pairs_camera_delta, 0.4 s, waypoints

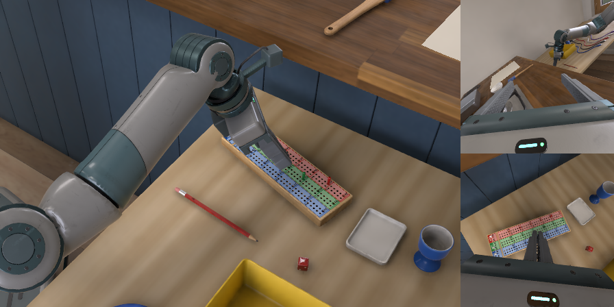R 86 8 1013, 48 52 71, 21 71 -67, 3. L -53 -471 1107, 50 79 -35, -85 52 -4, 128. Camera 797, 1 -69 -72

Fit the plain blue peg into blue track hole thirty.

R: position x=+39 y=+29 z=-37 rotation rx=+0.0 ry=-0.1 rz=+0.0 grip=-3 | L: position x=+0 y=+0 z=+0 rotation rx=+0.1 ry=+0.0 rz=+0.0
